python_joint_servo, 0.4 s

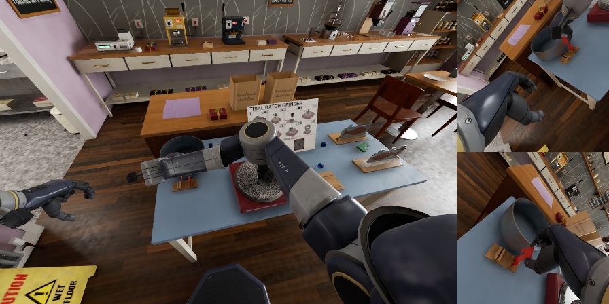R joints -14 83 -105 65 43 -80 88, 545 112 139, 12 -18 -98, 99 1 12, 15, tips 15 26 124, 15 68 125, 7 45 62, -10 42 56, -22 42 51. L joints 85 47 -50 110 66 -99 -20, 397 381 237, 0 0 -100, -94 34 0, 49, tips 15 -15 125, 24 -79 125, 6 -79 125, -10 -40 66, -21 -39 60. Torso joints 626. Base. Camera 112 -15 687, 67 -15 -73, -21 -98 0
right.servo_j([-0.245, 1.449, -1.825, 1.138, 0.758, -1.388, 1.535])
right.gripper.move(0.015)
right.move_thumb(0.015, 0.026, 0.124)
right.move_index(0.015, 0.068, 0.125)
right.move_middle(0.007, 0.045, 0.062)
right.move_ring(-0.010, 0.042, 0.056)
right.move_little(-0.022, 0.042, 0.051)
left.servo_j([1.484, 0.821, -0.868, 1.928, 1.155, -1.727, -0.348])
left.gripper.move(0.049)
left.move_thumb(0.015, -0.015, 0.125)
left.move_index(0.024, -0.079, 0.125)
left.move_middle(0.006, -0.079, 0.125)
left.move_ring(-0.010, -0.040, 0.066)
left.move_little(-0.021, -0.039, 0.060)
torso.move(0.626)
base.move(0.000, 0.000, 0.000)

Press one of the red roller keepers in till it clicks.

right.servo_j([-0.013, 1.564, -1.775, 1.472, 0.801, -1.515, 1.524])
right.gripper.move(0.000)
right.move_thumb(0.017, 0.043, 0.119)
right.move_index(0.017, 0.052, 0.120)
right.move_middle(0.007, 0.045, 0.063)
right.move_ring(-0.011, 0.042, 0.057)
left.servo_j([1.493, 0.801, -0.881, 1.929, 1.139, -1.717, -0.364])
left.gripper.move(0.050)
left.move_thumb(0.015, -0.014, 0.125)
left.move_middle(0.006, -0.079, 0.126)
left.move_ring(-0.010, -0.040, 0.065)
torso.move(0.633)
